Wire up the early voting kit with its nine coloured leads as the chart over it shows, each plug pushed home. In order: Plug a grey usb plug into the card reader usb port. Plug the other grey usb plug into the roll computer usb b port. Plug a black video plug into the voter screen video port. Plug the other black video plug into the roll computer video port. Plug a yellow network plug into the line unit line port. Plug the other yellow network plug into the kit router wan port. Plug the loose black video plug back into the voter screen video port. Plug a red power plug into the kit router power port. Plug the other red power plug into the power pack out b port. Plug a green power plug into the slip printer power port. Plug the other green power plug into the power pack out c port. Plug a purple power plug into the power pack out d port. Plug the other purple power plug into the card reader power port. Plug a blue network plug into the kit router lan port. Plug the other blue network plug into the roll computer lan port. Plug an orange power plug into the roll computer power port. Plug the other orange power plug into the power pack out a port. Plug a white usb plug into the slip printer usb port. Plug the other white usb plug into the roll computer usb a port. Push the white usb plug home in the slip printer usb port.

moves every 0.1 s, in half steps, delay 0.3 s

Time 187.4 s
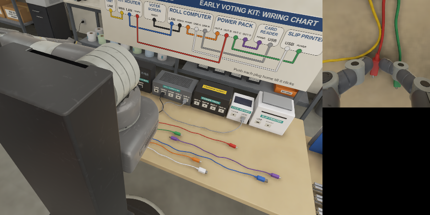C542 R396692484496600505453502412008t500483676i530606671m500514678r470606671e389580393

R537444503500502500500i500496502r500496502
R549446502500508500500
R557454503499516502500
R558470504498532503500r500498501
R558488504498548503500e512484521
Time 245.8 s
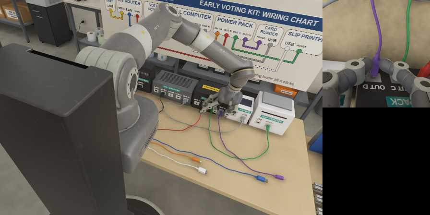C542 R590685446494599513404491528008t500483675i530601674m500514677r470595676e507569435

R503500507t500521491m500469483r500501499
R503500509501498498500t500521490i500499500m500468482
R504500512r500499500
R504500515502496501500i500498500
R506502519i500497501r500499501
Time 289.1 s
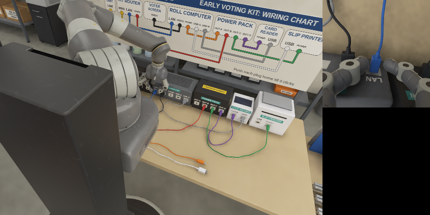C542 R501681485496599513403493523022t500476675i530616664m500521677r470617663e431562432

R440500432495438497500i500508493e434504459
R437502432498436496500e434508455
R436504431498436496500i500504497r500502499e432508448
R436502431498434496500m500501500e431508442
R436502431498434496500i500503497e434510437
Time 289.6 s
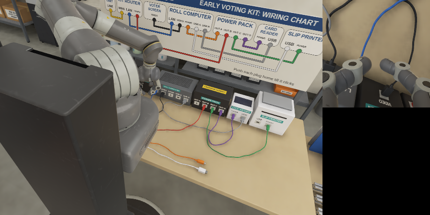C542 R487676467494599509403496477017t500479675i530622660m500519678r470623657e413559420

R438504431499436497500e434518430
R438504431499436497500
R436502431501434496500
R436504431502436497500
R437512430501448498500e449516409
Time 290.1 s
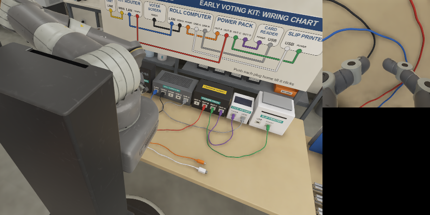C542 R471677450494600505430499428019t500478676i530625657m500520678r470625657e398562406

R440518432500464500500e457514412
R452520447500480500500e472508432
R467518463e481502453
R484510481
R496504495
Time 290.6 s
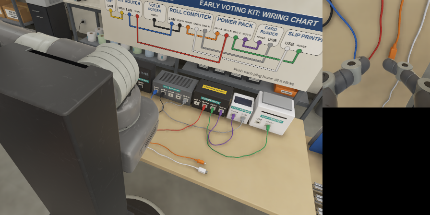C542 R453679430495600504476502403019t500478676i530625657m500520678r470625657e382566380

hold
hold
R504508498500498500500
R509518494500496500500
R515528493498494499500
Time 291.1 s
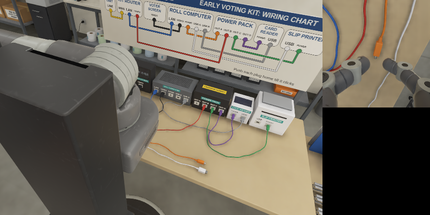C542 R449682425495600503479502402019t500478676i530625657m500520678r470625657e380566374

R515532493498492499500
R509528494
R504522498
R503518499
R501516498
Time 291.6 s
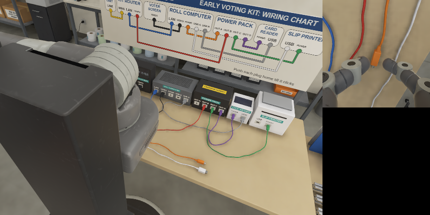C542 R452687424496600502484501401019t500478676i530625657m500520678r470625657e381571376

R500512500e501514498
R500508500
Rt500499500
Rt500504500m500496500
hold
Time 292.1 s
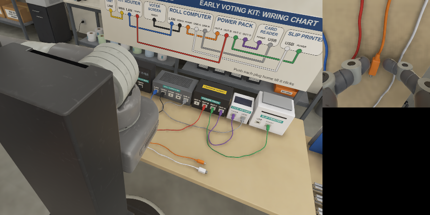C542 R452692424496600502484501401019t500478676i530625657m500520678r470625657e381575377

hold
Rt500504500m500496500
Rt500505500m500496500
hold
Rt500502499i500499501m500497499r500499501
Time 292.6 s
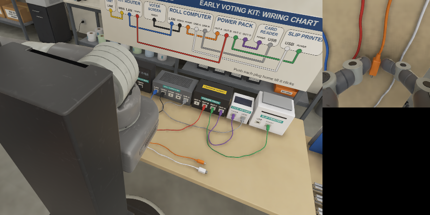C542 R452692424496600503484502401013t500480676i530625657m500517678r470625657e381576377

Rt500506497i500494505m500491496r500496504
Rt500510495i500493506m500484493r500493506
Ri500493506r500492507
Rt500510496i500492506m500485494r500490508
Ri500492506r500492506
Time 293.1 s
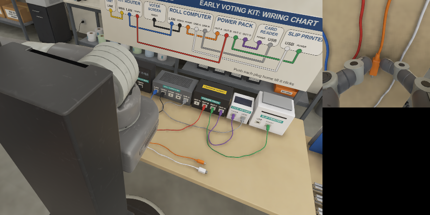C542 R452692424496600503484502401009t500482675i530622659m500514677r470623658e381576377

Ri500492506
Ri500492505r500496503
Ri500492505r500497502
Ri500492505
R498500499i500492505
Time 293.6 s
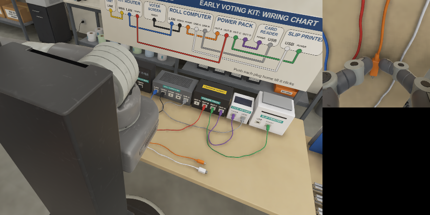C542 R452692424496600503484502401008t500482675i530612667m500514677r470611668e381576377

R498494499
R500482500
R503470502
R515458506
R529448515e508478523
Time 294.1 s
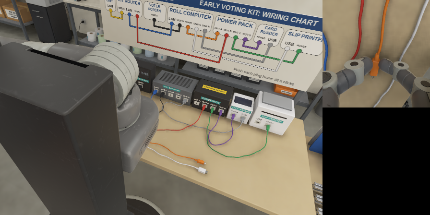C542 R452692424496600502484502401008t500483675i530600674m500514677r470608670e381575377

R540446523499504502500e514482539
R552452526499512502500
R557470530499528502500
R559486531499544502500
R559494534498552503500e547488576
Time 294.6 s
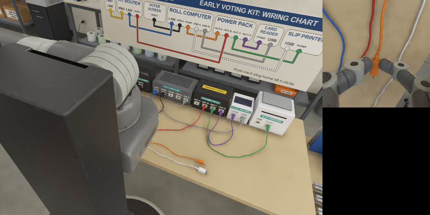C542 R458680427495600502483501401008t500483675i530599675m500514677r470608670e383569382

R560498532498554503500
R560498532496554502500
R560498532498556503500
R562500533501556503500e562488562
R560500532501556503500e557490554
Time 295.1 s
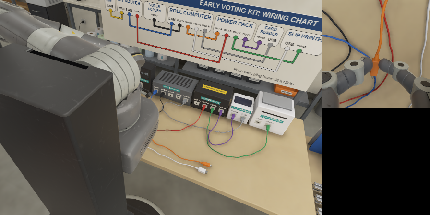C542 R474675436494600503445499416008t500483675i530599675m500514677r470608670e395564402

R562500530501556503500e560488551
R562500530501554503500e560486546
R560498532501554503500e559488541
R559498534501556503500e562488538
R560498532502556504500e561490535
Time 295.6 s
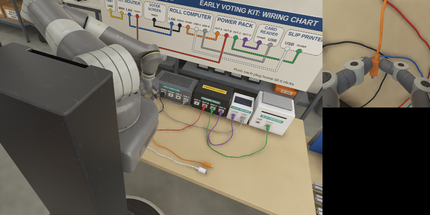C542 R491675445492600506410495458008t500483675i530599675m500514677r470608670e412560420

R559500531503554502500
R555506533502546501500
R547514537502536501500
R537528545503520499500
R527538548501506498500e530538516
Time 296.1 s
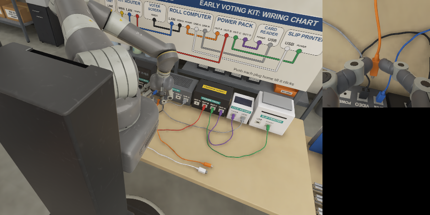C542 R508675454493599511401492510008t500483675i530599675m500514677r470608670e429556430

R521534546e525534513
R518524541e526528511
R513512531502500501500e517520507
R508504520e514506505
R503502509e506500502
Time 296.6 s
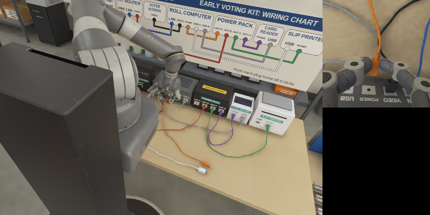C542 R518683467495599512404491527008t500483675i530599675m500514677r470608670e441562436

R501500503
hold
hold
R502500501501500498500
R504500505499500497500
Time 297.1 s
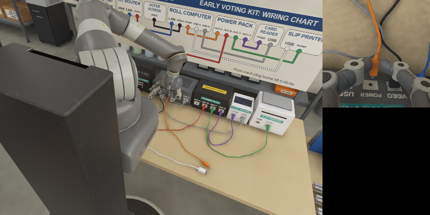C542 R520685472494599513404491527008t500483675i530599675m500514677r470608670e444565437

R504500508498500496500
R505500511499502494500
R506500512
R506500512499500497500
R505500511
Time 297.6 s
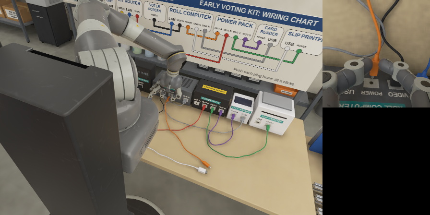C542 R521685473497599512404494528008t500483675i530599675m500514677r470608670e443566437

R503500509
R503498507
R504498505
hold
hold
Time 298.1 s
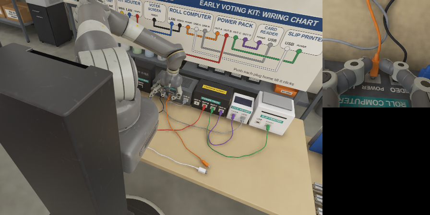C542 R522685476498599512404495528008t500483675i530599675m500514677r470608670e443566437

hold
R501500506t500516494i500502499m500476489
R503500507t500520491i500501499m500470484
R505500511500498500500t500520491m500469484
R505500513500496500500t500520491
R504500515i500498501r500499500
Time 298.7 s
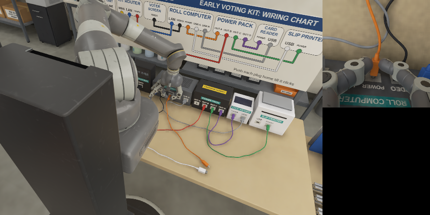C542 R522685476498599512404495528007t500483675i530600675m500513677r470608670e444566437

R505502518503498499500i500497501
R505502521503496499500m500469483r500498501
R506502519i500497501r500495503
R506502519
R505502521501498498500
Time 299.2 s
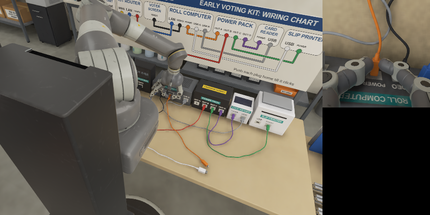C542 R523685477498599511403495526007t500484675i530598675m500514677r470606671e445567437

R505502521
R505502521503500499500
hold
hold
R503502509
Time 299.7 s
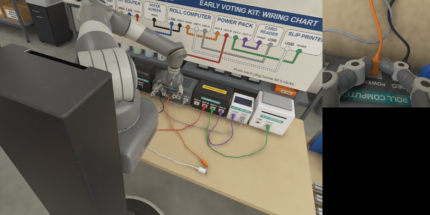C542 R523684478498599510403495524007t500484675i530596676m500514677r470602673e446567438

R502500501500500500500t500515494i500499500m500476489
R502500501t500505498m500491497e494504498
Rt500499500i500501500m500501500r500501500
Rt500498500i500501500m500502500
Rt500497500m500502500
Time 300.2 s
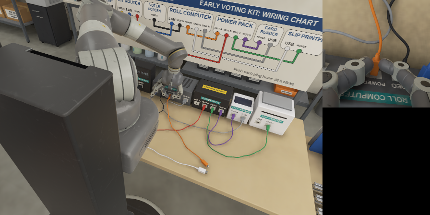C542 R523684477497599510403495524007t500484675i530595676m500514677r470602674e446566438

Rr500497501
R500502500r500495502
hold
Rr500501499
hold
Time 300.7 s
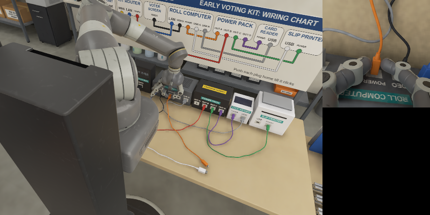C542 R523684478498599511403495523013t500480675i530596676m500517678r470602674e445567438

hold
R499492497
R497484493
R493472483
R490464472500504500500t500499500i500510494m500502500r500509495
R500466451500518500500t500498500i500517490r500515490
R513478431498532499500t500498501i500519488m500503501r500514490e486474493
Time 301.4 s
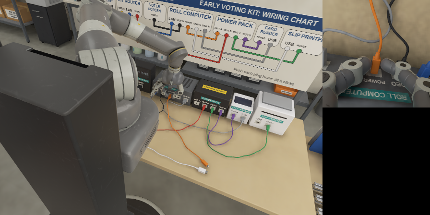C542 R523683477498599511403495524014t500480675i530596676m500517677r470602673e445566437

R525490418497546498500t500498501i500515490r500509493e493484495
R535498407496558499500i500512492r500510492e504488501
R537502404497562501500i500508494m500501500e518490505
R540504404497564501500i500506495r500505495e524488507
R540502404496564499500r500502498e529488508
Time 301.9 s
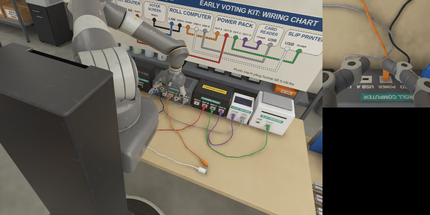C542 R525676462501599510411496546018t500478676i530614665m500520678r470617664e440558435

R539502405496562499500i500503498e538490509
R538502407497562501500r500505496e546490510
R539502405497562501500e554492510
R540502404494562501500r500503497e561494510
R537502404496562502500e569496509
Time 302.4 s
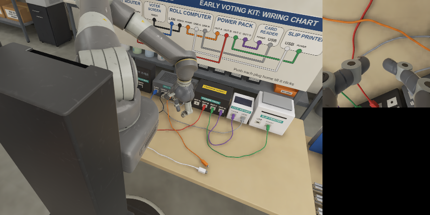C542 R537676432506600505460498591020t500478676i530625657m500520678r470622660e451554438

R539502405497562501500e576496506
R539502405497562501500e584500502
R540502404498562503500e589502501
R539504405498560503500
R540510406497548501500
